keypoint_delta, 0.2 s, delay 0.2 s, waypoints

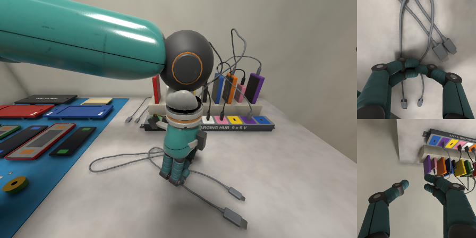R 394 15 273, -19 64 74, -97 0 -25, 31, tips 0 -25 145, 12 24 146, -12 24 147. L 11 260 175, 1 100 1, 57 -1 82, 0, tips 0 6 130, 12 -4 130, -12 -3 130. Base. Head 0 33. Camera 260, 0 54 84, 100 0 0

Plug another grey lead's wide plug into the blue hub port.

R500500500504500501496500499t500499500i500500500m500500500 L500488500t500493495i500506497m500505497 B500500500 E500500
